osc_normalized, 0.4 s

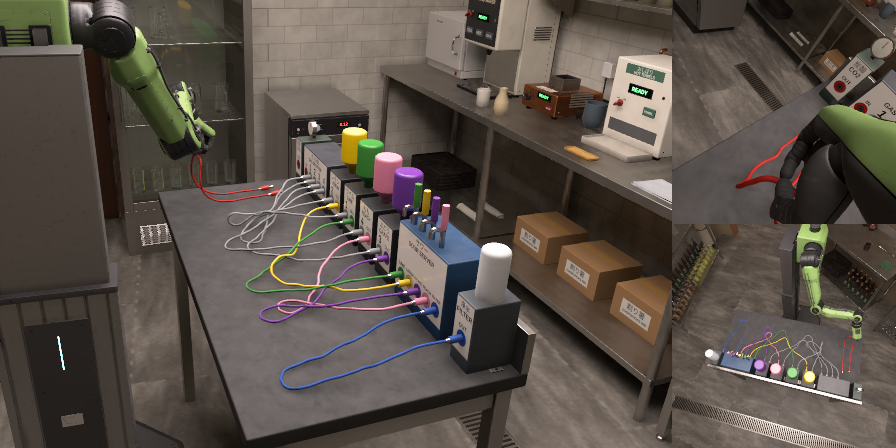R 521 -375 150, -3 17 -99, 44 -88 -17, 0, tips 18 38 107, 19 53 108, 6 45 64, -10 42 57. Base. Camera -1460 -202 845, 86 -28 -42, -29 -96 4

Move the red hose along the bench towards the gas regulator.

[-0.028, 0.332, -0.411, 0.134, -0.044, 0.132, 0.99, 0.000, 0.000, 0.000, 0.000, 0.000, 0.000, 0.000, 0.000, 0.000, 0.000, 0.000, 0.000, 0.000, 0.000, 0.000]
